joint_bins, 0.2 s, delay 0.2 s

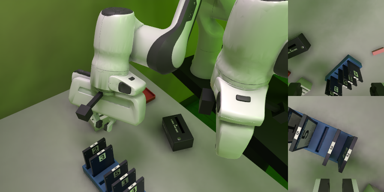R joints 31 23 -5 103 11 32 -17, 705 -37 169, 32 23 -92, 58 -81 0, 14. L joints 90 -25 -62 122 -20 69 -184, 530 179 276, 1 -6 -100, 65 76 -5, 80. Camera 839 413 684, -36 -64 -67, -87 49 0

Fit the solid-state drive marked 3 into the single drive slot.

146 138 110 122 117 124 172 46 128 128 128 128 128 128 128 255
